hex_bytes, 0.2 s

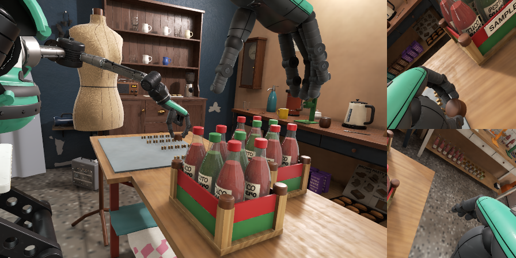R 89 8 332, -1 100 0, 97 1 24, 96, tips 15 -12 123, 21 106 124, 4 106 125, -13 107 122, -28 104 102. L -47 221 932, 0 100 0, -93 0 -37, 25, tips 15 -27 124, 24 -67 125, 6 -68 125, -11 -43 56, -22 -42 51. Base. Camera 368, 1 21 98, 100 -6 0

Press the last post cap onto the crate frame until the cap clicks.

800800800800800800000800800800800800800800800800800800800800800800A2D7337AF7FD7FE901E527FD81780D8057F080B800800800800800800800800800800800800
